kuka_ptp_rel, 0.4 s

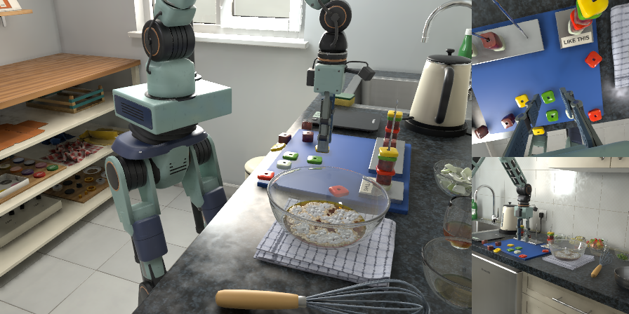R joints 0 26 24 114 -15 43 4, 443 151 82, 0 1 -100, 48 -88 0, 49. Torso joints 418. Base. Camera 966 -628 442, -67 62 -41, 68 73 0

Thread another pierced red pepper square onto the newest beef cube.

PTP_REL {A1 12.93, A2 -6.47, A3 0.17, A4 9.48, A5 3.10, A6 -3.88, A7 -16.39}
